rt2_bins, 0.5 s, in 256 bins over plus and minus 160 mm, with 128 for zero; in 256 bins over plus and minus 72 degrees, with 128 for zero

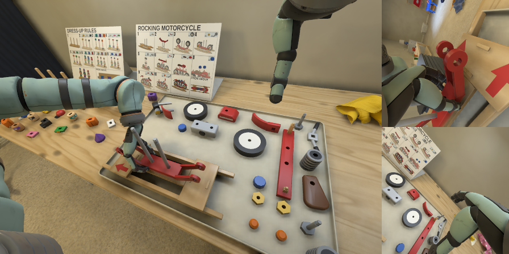R 473 26 322, 0 0 -100, 100 0 0, 81, tips 11 -30 90, 18 108 92, 3 110 91. L 388 302 61, 5 -40 -91, 100 3 4, 35, tips 14 -15 107, 22 -62 106, 3 -63 105. Base. Head 25 31. Camera 236 39 454, 58 36 -73, 40 -91 -13

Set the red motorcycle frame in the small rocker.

0 129 124 118 132 134 115 0 130 131 131 128 124 131 128 124 131 128 128 128 128 128 128 137 127 152 133 130 116 130 127 116 132 128 128 128 128 128
